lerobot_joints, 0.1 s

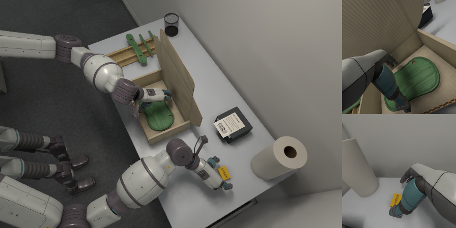R joints 47 41 -22 84 -1 -78 120, 844 -569 72, 64 -3 -77, -5 -100 0, 64, tips 22 1 153, 22 116 154, 9 55 93. L joints 70 9 -68 92 15 -96 61, 717 -138 60, 1 16 -99, -100 1 -1, 119, tips 21 20 149, 30 -136 150, 6 -135 151. Torso joints 521. Base. Camera 574 -627 992, 19 39 -90, 90 -43 0
{"right_j1.pos": 47.4, "right_j2.pos": 40.6, "right_j3.pos": -21.8, "right_j4.pos": 83.8, "right_j5.pos": -0.9, "right_j6.pos": -77.8, "right_j7.pos": 119.6, "right_grip.pos": 54, "right_thumb_x.pos": 21.9, "right_thumb_y.pos": 0.5, "right_thumb_z.pos": 152.8, "right_index_x.pos": 21.7, "right_index_y.pos": 115.5, "right_index_z.pos": 154.3, "right_middle_x.pos": 8.5, "right_middle_y.pos": 54.5, "right_middle_z.pos": 92.6, "left_j1.pos": 70.5, "left_j2.pos": 8.8, "left_j3.pos": -68.1, "left_j4.pos": 91.8, "left_j5.pos": 15.2, "left_j6.pos": -95.9, "left_j7.pos": 61.1, "left_grip.pos": 100, "left_thumb_x.pos": 21.2, "left_thumb_y.pos": 19.8, "left_thumb_z.pos": 149.2, "left_index_x.pos": 29.7, "left_index_y.pos": -136.4, "left_index_z.pos": 149.6, "left_middle_x.pos": 5.8, "left_middle_y.pos": -135.1, "left_middle_z.pos": 151.3, "t1.pos": 521.0, "forward.pos": 0.0, "left.pos": 0.0, "turn_left.pos": 0.0}

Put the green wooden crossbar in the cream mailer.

{"right_j1.pos": 47.4, "right_j2.pos": 40.6, "right_j3.pos": -21.8, "right_j4.pos": 83.8, "right_j5.pos": -0.9, "right_j6.pos": -77.8, "right_j7.pos": 119.6, "right_grip.pos": 54, "right_thumb_x.pos": 21.8, "right_thumb_y.pos": 1.2, "right_thumb_z.pos": 153.6, "right_index_x.pos": 21.7, "right_index_y.pos": 115.6, "right_index_z.pos": 154.3, "right_middle_x.pos": 8.5, "right_middle_y.pos": 54.5, "right_middle_z.pos": 92.5, "left_j1.pos": 72.3, "left_j2.pos": 9.3, "left_j3.pos": -66.5, "left_j4.pos": 94.5, "left_j5.pos": 17.2, "left_j6.pos": -99.4, "left_j7.pos": 60.1, "left_grip.pos": 100, "left_thumb_x.pos": 21.1, "left_thumb_y.pos": 23.4, "left_thumb_z.pos": 147.2, "left_index_x.pos": 29.7, "left_index_y.pos": -139.7, "left_index_z.pos": 147.8, "left_middle_x.pos": 5.8, "left_middle_y.pos": -138.0, "left_middle_z.pos": 149.6, "t1.pos": 520.9, "forward.pos": 0.0, "left.pos": 0.0, "turn_left.pos": 0.0}
